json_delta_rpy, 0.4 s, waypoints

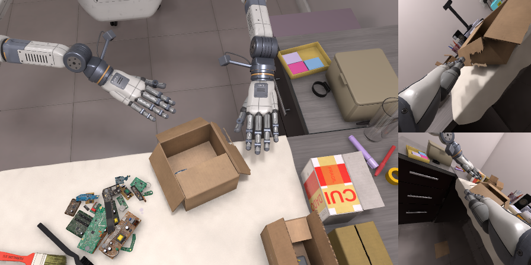R 282 30 782, 3 33 -94, 58 77 29, 29, tips 56 103 74, 26 140 101, 5 154 102, -17 145 98, -40 121 88. L 422 312 787, 41 2 -91, -88 30 -38, 28, tips 56 -104 74, 26 -141 100, 4 -153 102, -18 -144 98, -40 -121 88. Camera 865 98 1584, -50 7 -86, 14 99 0

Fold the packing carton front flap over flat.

{"right": {"position": {"x": 2.5, "y": 7.7, "z": -21.7}, "rotation": {"roll": 0.0, "pitch": -0.5, "yaw": 0.5}, "thumb": {"thumb_x": 0.1, "thumb_y": 0.1, "thumb_z": 0.8}, "index": {"index_x": 0.7, "index_y": 1.9, "index_z": -3.0}, "middle": {"middle_x": 0.1, "middle_y": 0.0, "middle_z": 0.0}, "ring": {"ring_x": 0.0, "ring_y": 0.1, "ring_z": -0.1}, "little": {"little_x": -0.2, "little_y": 2.1, "little_z": -2.8}}, "left": {"position": {"x": 0.1, "y": 0.2, "z": 0.4}, "thumb": {"thumb_x": 0.5, "thumb_y": 0.2, "thumb_z": 0.6}, "index": {"index_x": 0.8, "index_y": -2.6, "index_z": -3.5}, "middle": {"middle_x": 0.0, "middle_y": -0.1, "middle_z": -0.1}, "ring": {"ring_x": -0.1, "ring_y": 0.1, "ring_z": 0.0}, "little": {"little_x": -0.5, "little_y": -1.6, "little_z": -2.4}}}
